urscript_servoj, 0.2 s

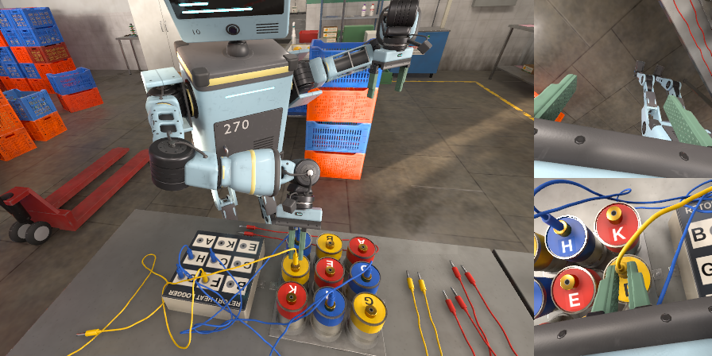R joints 100 13 -101 89 55 -93 117, 548 -88 165, 44 -35 -83, -62 -79 0, 12. L joints 140 74 -91 116 -64 115 -132, 327 376 439, 1 0 -100, 0 -100 0, 110. Torso joints 490. Base. Camera 904 -326 710, -74 35 -58, 45 89 -4
servoj([1.7421, 0.2332, -1.7581, 1.5522, 0.9607, -1.6317, 2.0392]) # right
rq_move(227) # right
servoj([2.4512, 1.2857, -1.5849, 2.0292, -1.1194, 2.0037, -2.2974]) # left
rq_move(0) # left
set_torso([0.490])
set_base([0.000, 0.000, 0.0000])

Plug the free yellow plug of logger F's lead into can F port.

servoj([1.7300, 0.2324, -1.7636, 1.5419, 0.9575, -1.6157, 2.0283]) # right
rq_move(255) # right
servoj([2.4529, 1.2843, -1.5837, 2.0268, -1.1191, 2.0049, -2.2978]) # left
set_base([0.000, 0.000, 0.0001])
